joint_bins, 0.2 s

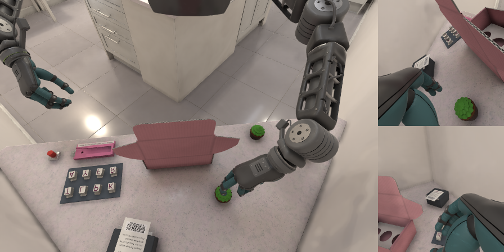R joints 25 89 -31 107 122 -43 5, 501 -351 252, -9 61 -79, 99 15 0, 30, tips 15 24 124, 24 69 125, 7 69 125, -10 40 66. L joints 85 27 -102 47 129 -53 -73, 713 178 136, 14 4 -99, -25 97 0, 96, tips 15 9 124, 24 -103 125, 7 -103 125, -10 -40 66. Torso joints 387. Base. Camera 870 33 666, -55 -2 -83, -4 100 0

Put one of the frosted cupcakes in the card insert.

128 127 128 128 127 128 129 80 128 128 128 128 128 128 128 128 128 128 128 128 121 120 124 125 127 142 131 255 128 128 128 128 128 128 128 128 128 128 128 128 128 128 128 128
